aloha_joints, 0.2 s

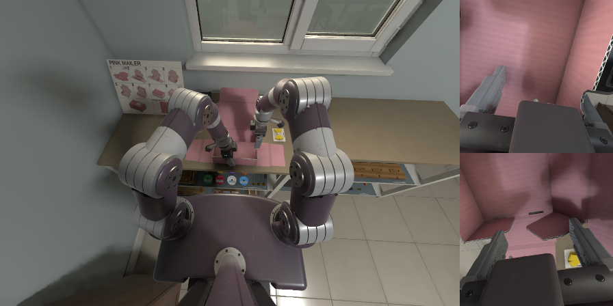R joints -10 30 28 84 1 40 -81, 472 -115 91, -3 0 -100, 100 0 -3, 91. L joints -20 25 47 88 48 19 -115, 397 9 16, 3 -26 -96, -100 0 -3, 84. Torso joints 650. Base. Camera 4 3 749, 49 2 -87, 5 -100 0
[-0.348, 0.435, 0.818, 1.543, 0.829, 0.331, -2.013, 0.90, -0.173, 0.527, 0.482, 1.470, 0.015, 0.693, -1.407, 0.97, 0.650, 0.000, 0.000, 0.000]

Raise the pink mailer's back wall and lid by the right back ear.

[-0.346, 0.471, 0.826, 1.515, 0.836, 0.336, -2.021, 0.90, -0.176, 0.497, 0.505, 1.520, 0.025, 0.691, -1.407, 0.96, 0.649, 0.000, 0.000, 0.000]
